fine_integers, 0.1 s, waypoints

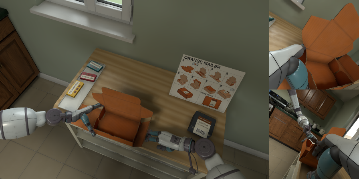R 555 -195 919, 5 47 -88, 10 87 47, 52, tips 22 20 153, 30 95 154, 6 89 154. L 580 107 869, -12 -92 -38, -99 10 6, 119, tips -5 14 146, 26 -163 127, 6 -161 131. Base. Camera 224 -156 1823, 55 15 -82, 34 -94 6
55491,-19516,91938,1626,30208,7635,5176,2159,2024,15329,2953,9547,15426,602,8932,15351,57984,10738,86936,14182,-15061,8810,11900,-516,1429,14644,2640,-16299,12733,584,-16055,13100,0,0,0

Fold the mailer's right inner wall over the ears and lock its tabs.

56990,-16506,92443,1585,30284,7302,5580,2220,2083,15328,2951,9654,15466,602,9932,15551,57779,10271,86873,14182,-15144,8757,11900,-372,1125,14795,2916,-15953,13011,554,-16038,13139,23,-10,3
